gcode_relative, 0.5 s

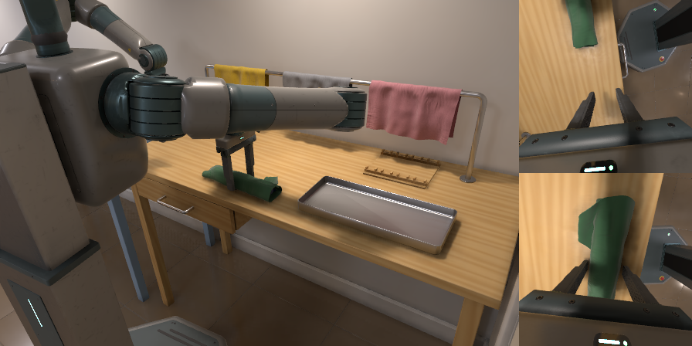R 442 -147 820, 0 0 -100, -98 19 0, 82. L 450 132 933, 0 0 -100, -99 17 0, 50. Base. Camera -428 -751 1419, 75 46 -48, 48 -87 -8

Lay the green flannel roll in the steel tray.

T1 G91 G1 X0.4 Y0.6 Z-1.5 A0.0 B0.0 C0.0 S77.4
